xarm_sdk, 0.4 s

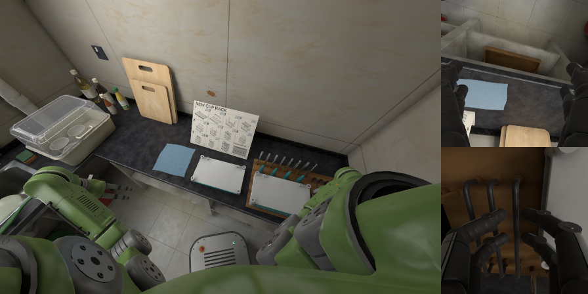R 232 -551 87, -5 -9 -99, 43 90 -10, 17, tips 18 -17 147, 18 16 146, -18 16 147, -18 -16 147. L 397 435 205, 22 -6 -97, 26 96 0, 126, tips 18 74 147, 18 -74 147, -18 -74 147, -18 74 147. Base. Camera 103 -11 857, 57 -9 -81, -16 -99 0
right.set_servo_cartesian([232.1, -550.6, 87.0, -174.0, -0.3, 154.2])
right.set_gripper_position(113)
right.move_thumb(18.4, -16.6, 146.7)
right.move_index(18.4, 16.2, 146.4)
right.move_middle(-18.4, 16.2, 146.6)
right.move_ring(-18.4, -16.2, 146.6)
left.set_servo_cartesian([396.8, 435.1, 205.3, -179.9, 12.9, 164.8])
left.set_gripper_position(850)
left.move_thumb(18.4, 74.0, 146.6)
left.move_index(18.4, -74.1, 146.5)
left.move_middle(-18.4, -74.1, 146.5)
left.move_ring(-18.4, 74.1, 146.5)
base.move(0.0, 0.0, 0.0)

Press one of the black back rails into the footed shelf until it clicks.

right.set_servo_cartesian([233.4, -551.9, 68.9, -174.0, -0.2, 154.2])
right.set_gripper_position(117)
right.move_thumb(18.4, -17.0, 146.9)
right.move_index(18.4, 16.1, 147.0)
right.move_middle(-18.4, 16.1, 146.7)
right.move_ring(-18.4, -16.1, 146.7)
left.set_servo_cartesian([396.9, 434.8, 205.5, -180.0, 12.9, 164.7])
base.move(0.1, 0.0, 0.0)
